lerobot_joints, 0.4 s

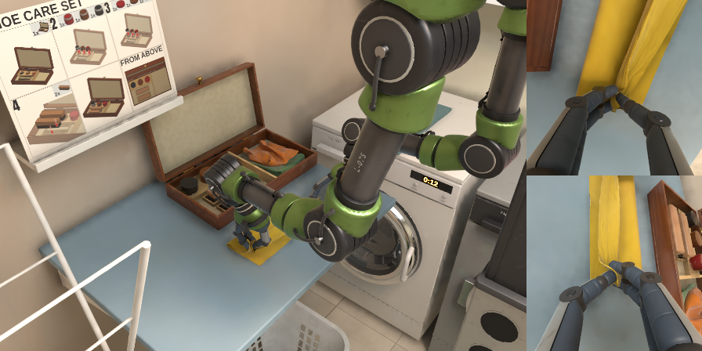R joints 3 -9 90 23 -93 -24, 440 -120 917, 47 53 -71, 83 0 55, 0, tips 0 -3 143, 12 1 147, -12 1 146. L joints -8 7 78 20 -112 18, 470 113 916, 18 -17 -97, -97 -21 -14, 0, tips 0 7 145, 12 -3 148, -12 -4 147. Torso joints 839. Base. Camera -179 808 1815, 53 -61 -59, -75 -66 -1
{"right_j1.pos": 3.0, "right_j2.pos": -8.8, "right_j3.pos": 90.0, "right_j4.pos": 23.2, "right_j5.pos": -93.2, "right_j6.pos": -23.6, "right_grip.pos": 0, "right_thumb_x.pos": 0.0, "right_thumb_y.pos": -2.5, "right_thumb_z.pos": 142.8, "right_index_x.pos": 11.5, "right_index_y.pos": 1.3, "right_index_z.pos": 147.2, "right_middle_x.pos": -11.5, "right_middle_y.pos": 0.8, "right_middle_z.pos": 145.9, "left_j1.pos": -7.6, "left_j2.pos": 7.0, "left_j3.pos": 77.6, "left_j4.pos": 20.3, "left_j5.pos": -111.5, "left_j6.pos": 17.9, "left_grip.pos": 0, "left_thumb_x.pos": 0.0, "left_thumb_y.pos": 7.5, "left_thumb_z.pos": 145.3, "left_index_x.pos": 11.5, "left_index_y.pos": -3.4, "left_index_z.pos": 148.0, "left_middle_x.pos": -11.5, "left_middle_y.pos": -3.9, "left_middle_z.pos": 146.7, "t1.pos": 838.8, "forward.pos": 0.0, "left.pos": 0.0, "turn_left.pos": 0.0}

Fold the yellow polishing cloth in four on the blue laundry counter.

{"right_j1.pos": 2.8, "right_j2.pos": -7.8, "right_j3.pos": 88.1, "right_j4.pos": 22.9, "right_j5.pos": -92.7, "right_j6.pos": -23.5, "right_grip.pos": 0, "right_thumb_x.pos": 0.0, "right_thumb_y.pos": 22.5, "right_thumb_z.pos": 126.0, "right_index_x.pos": 11.5, "right_index_y.pos": -23.5, "right_index_z.pos": 131.4, "right_middle_x.pos": -11.5, "right_middle_y.pos": -21.4, "right_middle_z.pos": 132.1, "left_j1.pos": -8.1, "left_j2.pos": 11.5, "left_j3.pos": 70.0, "left_j4.pos": 20.4, "left_j5.pos": -112.1, "left_j6.pos": 20.8, "left_grip.pos": 0, "left_thumb_x.pos": 0.0, "left_thumb_y.pos": -11.0, "left_thumb_z.pos": 136.0, "left_index_x.pos": 11.5, "left_index_y.pos": 13.1, "left_index_z.pos": 139.6, "left_middle_x.pos": -11.5, "left_middle_y.pos": 9.8, "left_middle_z.pos": 139.8, "t1.pos": 838.8, "forward.pos": 0.0, "left.pos": 0.0, "turn_left.pos": 0.0}
